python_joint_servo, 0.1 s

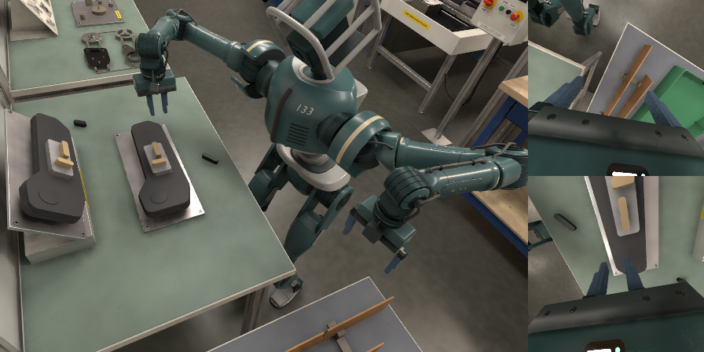R joints 108 71 -88 120 -75 103 -26, 364 -305 181, 0 0 -100, 97 -23 0, 28. L joints 47 121 -27 128 121 -95 20, 238 415 222, 0 0 -100, 0 100 0, 110. Torso joints 382. Base. Camera 738 535 881, -49 -47 -73, -76 63 11
right.servo_j([1.891, 1.243, -1.544, 2.088, -1.314, 1.801, -0.459])
right.gripper.move(0.028)
left.servo_j([0.821, 2.105, -0.476, 2.228, 2.106, -1.662, 0.349])
left.gripper.move(0.110)
torso.move(0.382)
base.move(0.000, 0.000, 0.000)

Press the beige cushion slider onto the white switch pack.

finish()
